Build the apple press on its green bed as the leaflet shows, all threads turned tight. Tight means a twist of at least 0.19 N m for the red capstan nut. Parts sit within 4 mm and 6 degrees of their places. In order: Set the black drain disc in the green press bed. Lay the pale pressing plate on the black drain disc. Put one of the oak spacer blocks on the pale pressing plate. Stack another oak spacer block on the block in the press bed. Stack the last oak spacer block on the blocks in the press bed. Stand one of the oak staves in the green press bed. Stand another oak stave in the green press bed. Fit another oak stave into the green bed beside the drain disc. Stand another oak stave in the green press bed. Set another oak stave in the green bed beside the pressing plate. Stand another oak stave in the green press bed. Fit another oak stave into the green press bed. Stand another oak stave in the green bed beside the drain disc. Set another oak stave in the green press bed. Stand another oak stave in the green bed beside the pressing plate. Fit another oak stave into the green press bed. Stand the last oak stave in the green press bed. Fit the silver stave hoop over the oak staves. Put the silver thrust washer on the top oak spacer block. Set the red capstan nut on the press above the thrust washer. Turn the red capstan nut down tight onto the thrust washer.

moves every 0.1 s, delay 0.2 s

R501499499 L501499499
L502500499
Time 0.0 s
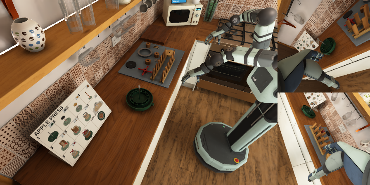C549 R643662524499600500400499505081t513490603i518589604m503590605r489590602e675588469 L580670428500600500600500494081t513510603i518411604m503411605r489410602e653599381

L506502499499502500500
L513505499499506499500e505496498
L521509498498509497500e510492497
L531514496498512495500e513489496
L540518495498514493500e516488494
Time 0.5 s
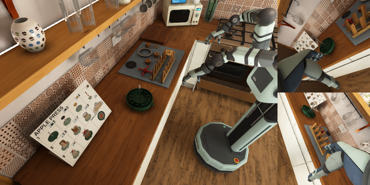C549 R642662524499600500400499505081t513490603i518589604m503590605r489590602e675588469 L583671428501600499599498489081t513510603i518411604m503411605r489410602e656597380

L548521491498515491500e519487493
L556523487498515489500e522487492
L562524485500514488500e523487492
L565523484501512487500e523488492
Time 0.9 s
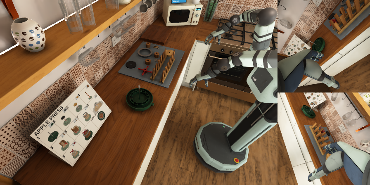C549 R643662524499600500400499505081t513490603i518589604m503590605r489590602e675588469 L601679425511599493594487469081t513510603i518411604m503411605r489410602e664591377

L565519483502510486500e522489492
L562515485502509486500e520491493
L554512488503507488500e517493494
L543508491503504490500e513496495
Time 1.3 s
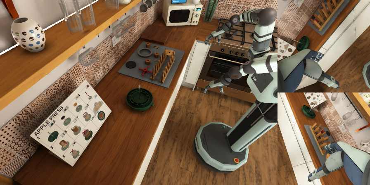C549 R643662524499600500400499505081t513490603i518589604m503590605r489590602e675588469 L628688418528596491584471454081t513510603i518411604m503411605r489410602e674586373

L529504493502502493500e508497496
L515501497e503499498
hold
L501500499
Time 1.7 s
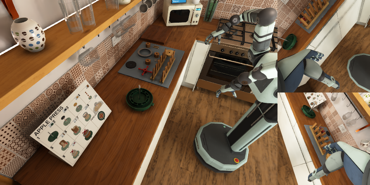C549 R643662524499600500400499505081t513490603i518589604m503590605r489590602e675588469 L644691414539592492577463448081t513510603i518411604m503411605r489410602e678584372

hold
L501500499
hold
hold
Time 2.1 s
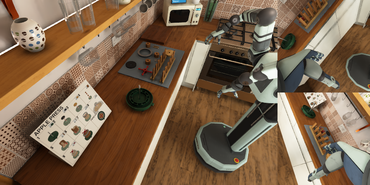C549 R643662524499600500400499505081t513490603i518589604m503590605r489590602e675588469 L644691414539592492577463448081t513510603i518411604m503411605r489410602e678585372

L502499499
hold
hold
L501500499
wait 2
B505498503
B514494509
